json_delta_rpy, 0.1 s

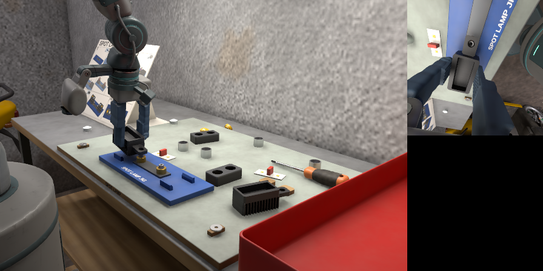R 380 81 81, 1 20 -98, -100 6 0, 45. Base. Camera -63 -675 362, 65 70 -30, 73 -68 0

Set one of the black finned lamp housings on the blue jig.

{"arm": {"position": {"x": -0.1, "y": -0.3, "z": -1.6}, "grip": 0.40}}
